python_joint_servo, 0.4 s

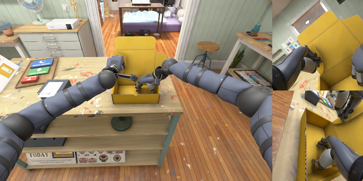R joints 81 26 -88 67 98 -50 -24, 653 -58 17, 0 1 -100, 50 87 1, 50, tips 16 17 123, 21 82 125, 4 81 125, -13 85 122, -28 87 110. L joints 65 26 -68 92 -1 -56 70, 725 62 136, 66 -8 -75, -74 8 -66, 0, tips 13 -46 120, 24 -49 125, 3 -50 125, -12 -51 121, -27 -53 109. Torso joints 625. Base. Head -1 42. Camera 131 -2 504, 75 -1 -67, -2 -100 0
right.servo_j([1.412, 0.445, -1.533, 1.175, 1.702, -0.877, -0.420])
right.gripper.move(0.050)
right.move_thumb(0.016, 0.017, 0.123)
right.move_index(0.021, 0.082, 0.125)
right.move_middle(0.004, 0.081, 0.125)
right.move_ring(-0.013, 0.085, 0.122)
right.move_little(-0.028, 0.087, 0.110)
left.servo_j([1.133, 0.460, -1.184, 1.599, -0.016, -0.979, 1.215])
left.gripper.move(0.000)
left.move_thumb(0.013, -0.046, 0.120)
left.move_index(0.024, -0.049, 0.125)
left.move_middle(0.003, -0.050, 0.125)
left.move_ring(-0.012, -0.051, 0.121)
left.move_little(-0.027, -0.053, 0.109)
torso.move(0.625)
base.move(0.000, 0.000, 0.000)
head.move(-0.019, 0.731)

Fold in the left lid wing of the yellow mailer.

right.servo_j([1.389, 0.442, -1.536, 1.157, 1.705, -0.868, -0.441])
right.gripper.move(0.058)
right.move_thumb(0.015, 0.011, 0.124)
right.move_index(0.021, 0.084, 0.125)
right.move_middle(0.004, 0.084, 0.126)
left.servo_j([1.192, 0.686, -1.228, 1.705, 0.342, -0.712, 0.997])
left.move_thumb(0.011, -0.044, 0.120)
left.move_index(0.025, -0.052, 0.126)
left.move_middle(0.003, -0.050, 0.126)
